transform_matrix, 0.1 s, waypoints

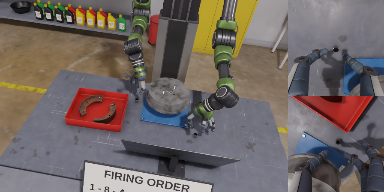R 404 -162 950, 0 2 -100, -78 -62 -1, 59, tips 0 -27 146, 12 72 146, -12 26 147. L 586 161 926, -1 0 -100, -10 -99 0, 60, tips 0 27 146, 12 -28 147, -12 -72 147. Base. Camera 1408 -45 1821, -74 -6 -67, -15 99 7
right matrix: 0.623 -0.782 0.001 0.404 -0.782 -0.623 0.021 -0.162 -0.016 -0.014 -1.000 0.950; gripper: 0.059; thumb: 0.000 -0.027 0.146; index: 0.012 0.072 0.146; middle: -0.012 0.026 0.147
left matrix: 0.995 -0.101 -0.013 0.586 -0.101 -0.995 -0.002 0.161 -0.013 0.003 -1.000 0.926; gripper: 0.060; thumb: 0.000 0.027 0.146; index: 0.012 -0.028 0.147; middle: -0.012 -0.072 0.147
base: 0.000 0.000 0.000

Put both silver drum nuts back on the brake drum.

right matrix: 0.576 -0.817 -0.001 0.405 -0.817 -0.576 0.000 -0.164 -0.001 0.001 -1.000 0.927; gripper: 0.036; thumb: 0.000 -0.009 0.140; index: 0.012 0.055 0.150; middle: -0.012 0.014 0.144
left matrix: 0.995 -0.100 -0.012 0.586 -0.100 -0.995 -0.002 0.160 -0.012 0.003 -1.000 0.926; gripper: 0.046; thumb: 0.000 0.025 0.146; index: 0.012 -0.024 0.147; middle: -0.012 -0.069 0.147
